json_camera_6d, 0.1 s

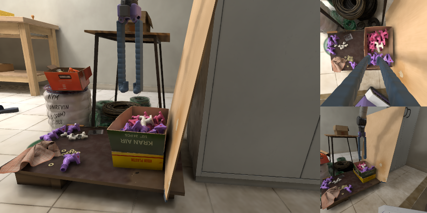R -124 -82 735, -3 96 28, 96 10 -24, 34. Camera 560, 4 -96 -29
{"arm": {"position": [-0.124, -0.082, 0.735], "rotation": [0.263, -0.263, 0.928, 0.964, 0.102, -0.244], "gripper": 0.034}}

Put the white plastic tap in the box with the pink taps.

{"done": true}
